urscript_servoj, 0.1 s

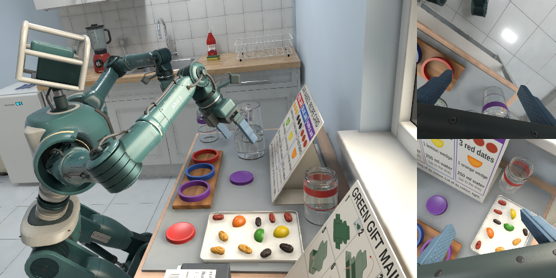R joints 122 61 -94 103 91 -87 22, 508 -302 269, 50 0 -87, 31 -94 17, 110. L joints 131 55 -108 111 -63 97 -126, 388 244 218, 0 0 -100, 0 100 0, 110. Torso joints 262. Base. Camera 265 -1125 637, 17 90 -39, 96 -24 -12
servoj([2.1267, 1.0616, -1.6463, 1.8035, 1.5808, -1.5209, 0.3785]) # right
rq_move(0) # right
servoj([2.2883, 0.9664, -1.8860, 1.9409, -1.0998, 1.6972, -2.2003]) # left
rq_move(0) # left
set_torso([0.262])
set_base([0.000, 0.000, 0.0000])

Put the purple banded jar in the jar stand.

servoj([2.0927, 1.1175, -1.6421, 1.7887, 1.6750, -1.6787, 0.5226]) # right
